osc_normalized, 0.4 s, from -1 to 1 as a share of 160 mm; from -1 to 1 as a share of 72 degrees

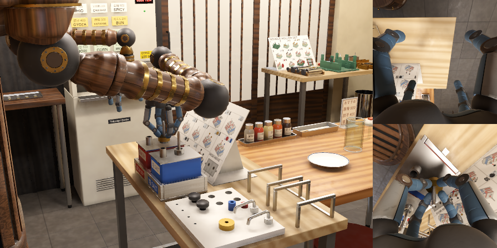R 522 233 148, 0 0 -100, 100 -5 0, 26, tips 0 -23 175, 24 -4 176, 2 23 176, -25 6 176. L 498 570 194, 1 -1 -100, -70 71 -1, 176, tips 0 98 179, 97 0 179, 0 -98 179, -98 0 179. Base. Camera -25 -1191 639, 39 87 -29, 91 -42 -2

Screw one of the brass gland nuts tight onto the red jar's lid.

[0.003, -0.001, 0.004, 0.000, 0.002, -0.326, 0.87, 0.000, 0.000, 0.000, -0.004, 0.000, -0.006, -0.001, -0.007, -0.003, 0.010, 0.001, -0.003, 0.000, 0.000, 0.000, 0.000, 0.000, 0.000, -0.80, 0.000, 0.000, 0.000, 0.000, 0.000, 0.000, 0.000, 0.000, 0.000, 0.000, 0.000, 0.000, 0.000, 0.000, 0.000]
